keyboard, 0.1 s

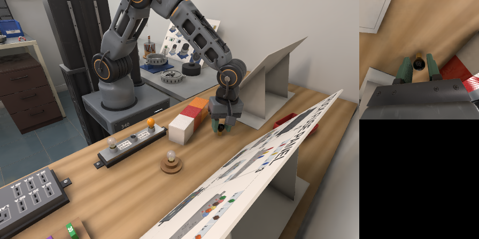R 150 384 509, -1 100 1, -99 -1 -11, 34. Base. Camera 1283, 1 58 82, 100 -2 0

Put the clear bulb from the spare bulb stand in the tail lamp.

> a7 r14 s6 z8
